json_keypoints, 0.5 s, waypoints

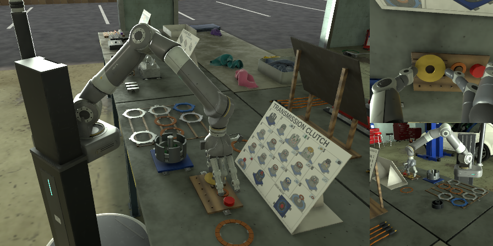R 219 -554 889, -1 -1 -100, -56 -83 2, 66, tips 0 -46 176, 30 125 157, 0 44 178, -30 125 157. Base. Camera -611 -1086 1601, 69 57 -45, 64 -77 0
{"arm": {"points": [220.6, -552.0, 1009.5, 243.4, -518.1, 888.7, 195.1, -589.4, 890.3], "thumb": [0.0, -45.5, 176.1], "index": [30.3, 124.6, 157.1], "middle": [0.0, 43.9, 178.3], "ring": [-30.3, 124.6, 156.8]}, "base": [0.0, 0.0, 0.000]}

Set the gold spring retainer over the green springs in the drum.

{"arm": {"points": [221.0, -551.9, 1008.4, 236.0, -529.4, 887.8, 202.9, -578.3, 889.0], "thumb": [0.0, -38.3, 175.3], "index": [30.3, 123.7, 157.8], "middle": [0.0, 33.5, 177.8], "ring": [-30.3, 121.6, 159.3]}, "base": [-0.2, 0.0, 0.000]}
